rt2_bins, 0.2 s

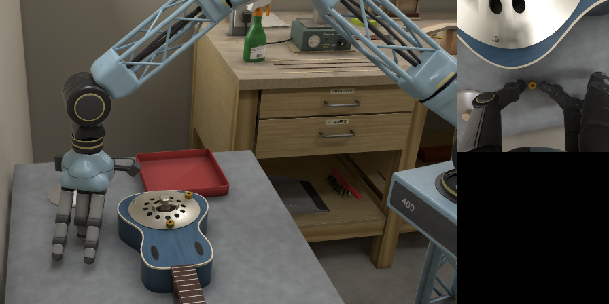R 736 -351 24, 1 0 -100, 53 85 1, 26, tips 0 -26 176, 30 114 166, 0 23 178, -30 115 165. Camera 1017 730 780, -42 -78 -46, -89 45 7

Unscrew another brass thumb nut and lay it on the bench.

0 128 128 128 128 128 128 210 128 128 128 128 129 127 128 128 128 128 129 128
